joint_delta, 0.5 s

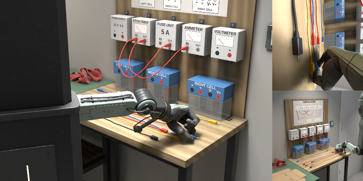R joints 88 -2 91 18 -33 -80, 116 -564 5, -38 -62 -69, 83 -56 4, 0, tips 22 42 128, 25 69 130, 8 52 88, -13 48 78. Torso joints 757. Base. Camera -955 -41 592, 91 -26 -33, -27 -96 0

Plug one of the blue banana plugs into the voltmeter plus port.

R502498517500480498500t503517491i503484492m500499492r500501493 B500500500
